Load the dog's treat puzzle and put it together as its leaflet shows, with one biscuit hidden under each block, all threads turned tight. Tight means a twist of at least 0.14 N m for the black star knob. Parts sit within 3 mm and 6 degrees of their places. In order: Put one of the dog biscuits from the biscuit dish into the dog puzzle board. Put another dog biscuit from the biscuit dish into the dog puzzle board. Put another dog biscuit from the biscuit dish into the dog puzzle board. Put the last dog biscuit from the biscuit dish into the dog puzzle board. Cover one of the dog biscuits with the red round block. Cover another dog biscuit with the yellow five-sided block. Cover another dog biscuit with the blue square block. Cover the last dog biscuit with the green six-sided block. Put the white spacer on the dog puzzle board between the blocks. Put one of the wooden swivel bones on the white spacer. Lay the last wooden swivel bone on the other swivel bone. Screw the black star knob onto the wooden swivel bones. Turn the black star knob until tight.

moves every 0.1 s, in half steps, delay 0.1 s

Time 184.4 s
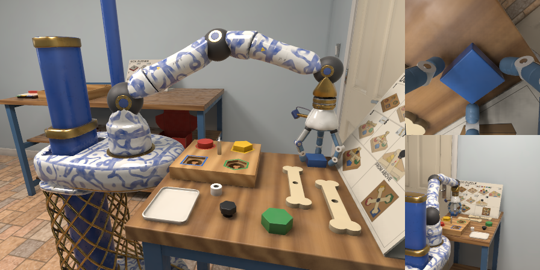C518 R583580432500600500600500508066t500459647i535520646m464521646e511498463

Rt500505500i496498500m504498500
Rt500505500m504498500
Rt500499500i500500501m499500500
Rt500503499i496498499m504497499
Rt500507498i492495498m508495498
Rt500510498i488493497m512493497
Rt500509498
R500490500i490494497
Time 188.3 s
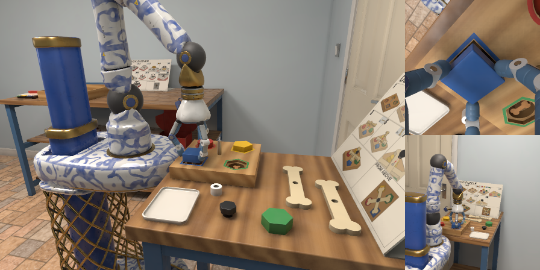C518 R493568420500600499600500500057t500464646i531518646m467519646e435454446

R500508500
R500508500
R500508500
R500506500
hold
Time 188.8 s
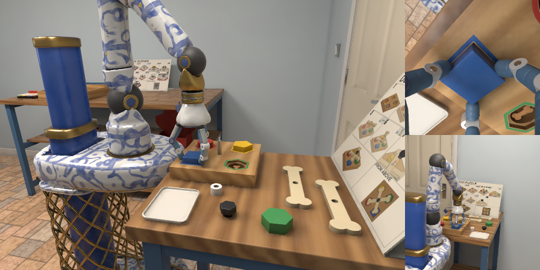C518 R493571420500600499600500500057t500464646i531518646m467519646e439453448

hold
Rt500506499i492497498m508495498
Rt500502500i497499500m503498500
Rt500499500i501500500m499500500
Rt500499500i501500500m499501500
Rt500498500i502501500m498501500
Rt500498500i502501500m498501500
Rt500497500i503502500m497502500
Rt500497500m498501500
Rt500497500m499500500
hold
R500498500
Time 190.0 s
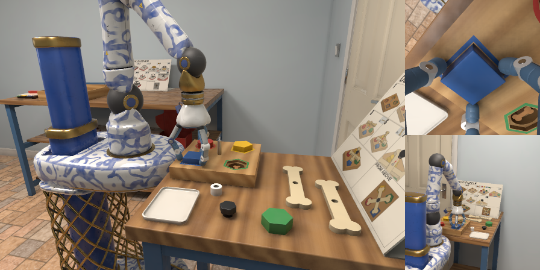C518 R493571420500600499600500500067t500459647i536521646m463521646e439453449

R500482500e470502478
R505464494e454504468
R520452471
R537450446
R548466434501498502500e609500572
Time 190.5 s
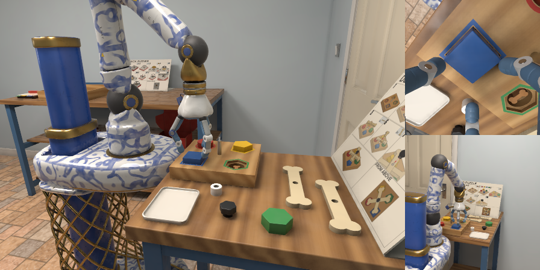C518 R497562414500600499600500500068t500458647i536521646m463521646e437454446

R552484427500496500500
R562496417497492499500
R567500405497488499500
R569500399499484498500
R569500399499484498500
